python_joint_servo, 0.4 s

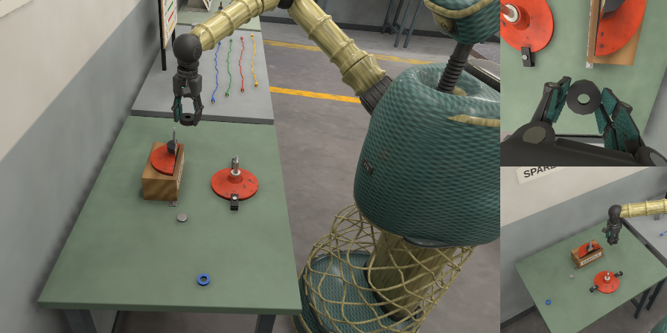R joints 134 45 45 103 -63 -74 -25, 736 -284 167, 1 0 -100, 92 -39 1, 54. Torso joints 531. Base. Camera 788 780 790, -21 -76 -61, -98 19 9
arm.servo_j([2.342, 0.787, 0.787, 1.799, -1.105, -1.299, -0.429])
arm.gripper.move(0.054)
torso.move(0.531)
base.move(0.000, 0.000, 0.000)

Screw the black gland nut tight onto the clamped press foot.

arm.servo_j([2.357, 0.757, 0.852, 1.961, -1.107, -1.279, -0.512])
arm.gripper.move(0.045)
